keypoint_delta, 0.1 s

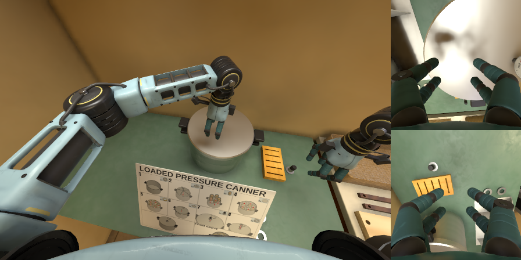R 398 447 184, 0 100 0, -34 0 -94, 37, tips 18 -27 131, 19 26 131, -19 26 131, -19 -26 131. L 74 423 328, 0 100 0, 34 0 94, 54, tips 18 35 131, 19 -35 131, -19 -35 131, -19 35 131. Base. Head 0 53. Camera 683, 0 80 60, 100 0 0

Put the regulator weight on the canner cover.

R498500501503500504500500496t500500500i500500500m500500500r500500501 L498501501502499505499499496t500500500i500500500m500500500r500500500 B465469477 E500500
